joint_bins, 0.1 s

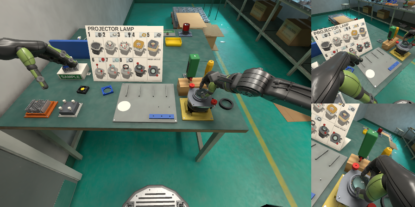R joints 74 65 -81 119 46 -52 72, 510 -210 132, 15 28 -95, 99 -3 15, 21, tips 15 21 124, 15 68 125, 6 45 64, -10 42 58, -22 41 52. L joints 53 71 -26 100 111 -80 17, 440 292 287, -21 -54 -82, -93 36 1, 96, tips 15 12 123, 21 -106 124, 4 -106 125, -13 -107 122, -28 -104 102. Torso joints 398. Base. Head -1 51. Camera 98 0 553, 63 -1 -78, -2 -100 0

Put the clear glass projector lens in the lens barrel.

126 129 128 128 126 132 129 14 128 128 128 128 128 128 128 128 128 128 128 128 128 128 128 128 128 128 128 128 128 128 255 128 128 128 128 128 128 128 128 128 128 128 128 128 128 128 128 128 128 128 128 128
